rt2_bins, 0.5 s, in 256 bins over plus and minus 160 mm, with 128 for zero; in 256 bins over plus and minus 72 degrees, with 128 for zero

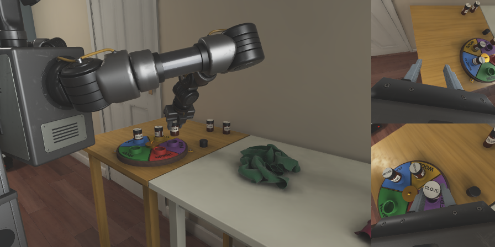R 532 -171 926, 38 52 -76, 81 -59 1, 37. L 529 253 1026, 53 -37 -77, -57 -82 0, 55. Camera -319 -765 1237, 81 51 -28, 53 -85 -2

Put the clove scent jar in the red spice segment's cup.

0 55 125 124 128 128 152 182 128 128 128 128 128 128 128
